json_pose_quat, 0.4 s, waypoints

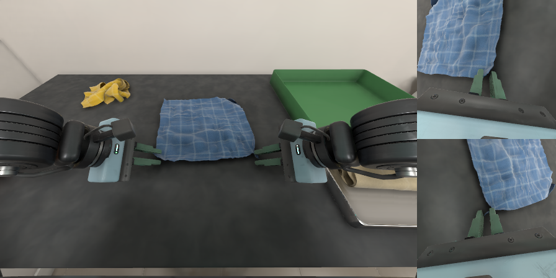R 445 -130 21, 40 45 -80, 90 0 44, 15. L 445 134 22, 40 -46 -79, -90 0 -45, 16. Base. Head 0 49. Camera 250 0 312, 66 0 -75, 0 -100 0
{"right": {"position": [0.445, -0.130, 0.021], "rotation": [0.003, -0.632, -0.707, -0.317], "gripper": 0.015}, "left": {"position": [0.445, 0.134, 0.022], "rotation": [0.006, 0.632, -0.705, 0.321], "gripper": 0.016}, "base": [0.000, 0.000, 0.000], "head": [0.002, 0.850]}

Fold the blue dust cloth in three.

{"right": {"position": [0.444, -0.149, 0.034], "rotation": [0.015, -0.648, -0.705, -0.288], "gripper": 0.019}, "left": {"position": [0.444, 0.153, 0.036], "rotation": [0.013, 0.644, -0.706, 0.294], "gripper": 0.019}, "head": [0.002, 0.847]}
